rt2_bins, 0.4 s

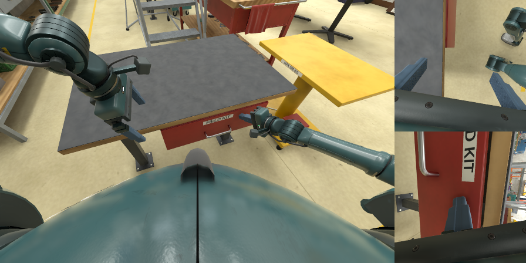R 530 -197 739, 72 51 -47, 31 38 87, 0. L 360 155 923, 19 -19 -96, -97 -17 -15, 110. Base. Head 0 54. Camera 100 0 1224, 58 0 -81, 0 -100 0

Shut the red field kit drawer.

0 132 130 128 128 128 128 255 128 128 128 128 128 128 0 128 128 128 128 128
